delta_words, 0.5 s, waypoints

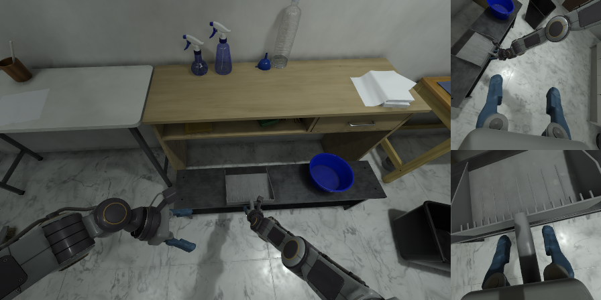R 133 951 260, -4 79 62, 100 0 6, 52. L -91 493 86, 73 69 1, 21 -21 -96, 72. Base. Camera 1321, 0 84 54, 100 0 0

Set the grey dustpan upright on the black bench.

R right 2 up 53 near 28 L right 0
